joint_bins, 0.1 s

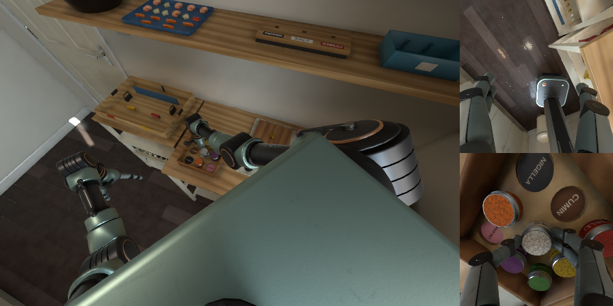R joints 37 -7 35 -4 -80 16, 550 -166 901, -13 2 -99, 97 -19 -13, 45, tips 0 -31 145, 12 31 147, -12 31 147. L joints 24 0 78 0 -101 90, 545 238 1009, 0 0 -100, 0 -100 0, 126, tips 0 75 145, 12 -74 147, -12 -74 147. Torso joints 944. Base. Camera 108 -38 1687, 39 -28 -88, -58 -82 0

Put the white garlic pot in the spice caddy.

129 128 124 128 130 128 61 128 128 128 128 128 128 128 128 128 128 128 128 128 128 128 255 128 128 128 128 128 128 128 128 128 128 128 128 128
